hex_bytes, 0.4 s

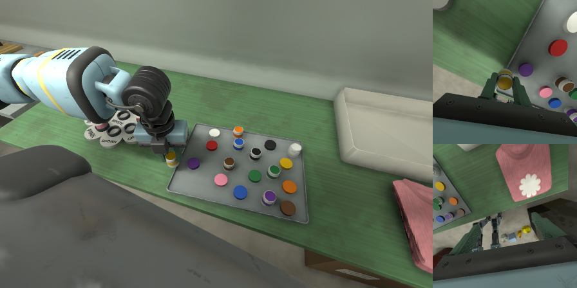R 394 230 54, 0 100 0, 91 0 -42, 110. L -123 397 268, 0 100 0, 100 0 -1, 33. Base. Head 25 52. Camera 1313, 0 78 62, 100 0 0

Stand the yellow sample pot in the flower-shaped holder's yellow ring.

800800800800800800000BB159B7897FC8007B1BF9800800800800800
